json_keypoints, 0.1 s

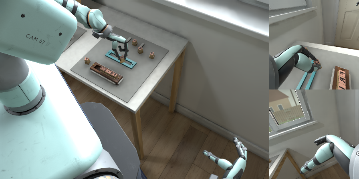R 388 -209 164, 24 87 -43, 97 -23 6, 81, tips 13 -10 103, 18 89 104, 3 90 105. L 366 342 75, -23 -47 -85, -94 34 7, 5, tips 13 -26 104, 13 -51 105, 5 -37 56. Base. Camera 85 -278 832, 26 49 -84, 84 -54 -6
{"right": {"points": [359.3, -313.6, 215.3, 339.0, -197.1, 161.0, 436.6, -220.7, 167.1], "thumb": [12.6, -10.3, 103.3], "index": [17.8, 89.0, 104.3], "middle": [3.4, 89.6, 105.3]}, "left": {"points": [394.0, 397.7, 177.5, 354.7, 346.0, 75.8, 378.1, 337.6, 74.1], "thumb": [12.9, -26.4, 104.3], "index": [13.0, -50.8, 105.2], "middle": [5.1, -37.0, 56.0]}, "base": [0.0, 0.0, 0.000]}

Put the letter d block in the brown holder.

{"right": {"points": [360.0, -314.0, 214.8, 339.7, -197.5, 160.5, 437.3, -221.1, 166.6]}, "left": {"points": [341.3, 429.5, 174.8, 321.5, 365.9, 74.4, 341.4, 366.2, 72.3], "thumb": [13.8, -34.6, 102.2], "index": [14.1, -42.8, 102.8], "middle": [5.1, -37.0, 54.7]}, "base": [0.1, -0.1, 0.000]}
